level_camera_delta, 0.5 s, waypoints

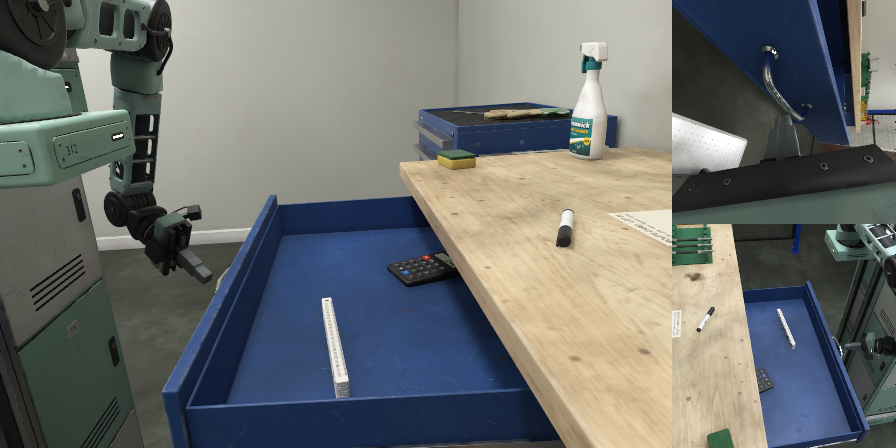R -264 334 798, 71 50 -50, 38 -87 -32, 0. Camera 395, -2 30 95, 100 7 0

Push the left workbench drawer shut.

R524501500
